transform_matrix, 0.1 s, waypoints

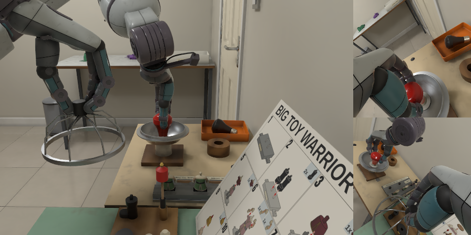R 522 78 270, 1 0 -100, 76 65 1, 14, tips 21 39 153, 30 74 155, 6 73 155. L 577 405 127, -1 -1 -100, 25 -97 1, 47, tips 22 -23 153, 29 -90 155, 5 -90 154. Camera 803 -352 416, -23 91 -34, 97 24 -1
right matrix: -0.646 0.763 0.005 0.522 0.763 0.646 0.003 0.078 -0.001 0.006 -1.000 0.270; gripper: 0.014; thumb: 0.021 0.039 0.153; index: 0.030 0.074 0.155; middle: 0.006 0.073 0.155
left matrix: 0.969 0.245 -0.013 0.577 0.245 -0.969 -0.011 0.405 -0.015 0.008 -1.000 0.127; gripper: 0.047; thumb: 0.022 -0.023 0.153; index: 0.029 -0.090 0.155; middle: 0.005 -0.090 0.154

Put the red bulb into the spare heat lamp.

right gripper: 0.000; thumb: 0.023 0.053 0.149; index: 0.029 0.064 0.152; middle: 0.006 0.069 0.153
left matrix: 0.997 0.077 -0.006 0.577 0.077 -0.997 -0.018 0.405 -0.007 0.017 -1.000 0.125; gripper: 0.033; thumb: 0.023 -0.039 0.150; index: 0.029 -0.079 0.153; middle: 0.006 -0.085 0.153
